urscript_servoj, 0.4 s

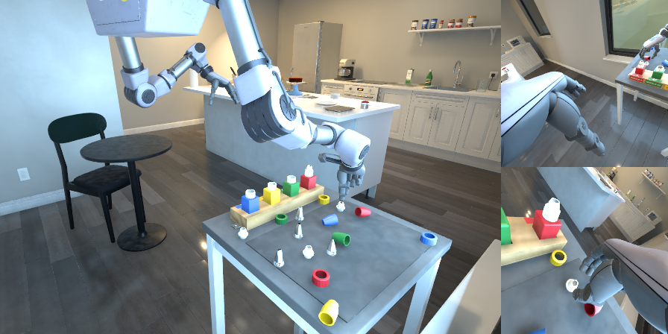R joints -12 27 88 44 -42 -28, 387 -413 917, 0 0 -100, 95 31 0, 36, tips 15 21 125, 23 72 125, 5 72 125, -11 40 66, -27 38 59. L joints 9 12 114 48 -95 -16, 460 194 1146, -18 -26 -95, -77 64 -3, 96, tips 15 12 123, 26 -105 124, 5 -106 125, -16 -106 122, -40 -102 103. Torso joints 713. Base. Camera -470 -720 1347, 72 59 -37, 63 -77 1
servoj([-0.2156, 0.4749, 1.5412, 0.7661, -0.7289, -0.4821]) # right
rq_move(160) # right
set_thumb([0.015, 0.021, 0.125]) # right
set_index([0.023, 0.072, 0.125]) # right
set_middle([0.005, 0.072, 0.125]) # right
set_ring([-0.011, 0.040, 0.066]) # right
set_little([-0.027, 0.038, 0.059]) # right
servoj([0.1648, 0.2096, 1.9933, 0.8463, -1.6553, -0.2846]) # left
rq_move(0) # left
set_thumb([0.015, 0.012, 0.123]) # left
set_index([0.026, -0.105, 0.124]) # left
set_middle([0.005, -0.106, 0.125]) # left
set_ring([-0.016, -0.106, 0.122]) # left
set_little([-0.040, -0.102, 0.103]) # left
set_torso([0.713])
set_base([0.000, 0.000, 0.0000])

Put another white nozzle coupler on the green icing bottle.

servoj([-0.1581, 0.4277, 1.3949, 0.8127, -0.6763, -0.6072]) # right
set_index([0.022, 0.072, 0.125]) # right
set_middle([0.005, 0.073, 0.125]) # right
